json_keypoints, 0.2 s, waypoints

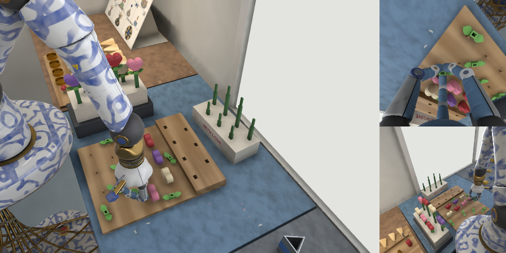R 310 -249 67, 0 -1 -100, -5 100 -1, 8, tips 0 -7 147, 7 3 147, -18 11 147. Base. Camera 162 -695 792, 40 58 -71, 84 -54 4
{"arm": {"points": [310.0, -247.9, 187.0, 311.0, -262.4, 67.0, 309.6, -234.8, 66.9], "thumb": [0.0, -7.2, 146.7], "index": [6.7, 3.2, 147.0], "middle": [-18.0, 10.6, 147.2]}, "base": [0.0, 0.0, 0.000]}

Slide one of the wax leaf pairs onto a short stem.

{"arm": {"points": [352.9, -243.8, 216.9, 352.8, -254.5, 97.0, 353.5, -234.5, 96.8], "thumb": [0.0, -3.4, 145.0], "index": [0.8, 0.3, 143.5], "middle": [-12.2, 7.5, 144.6]}, "base": [0.0, -0.1, 0.000]}
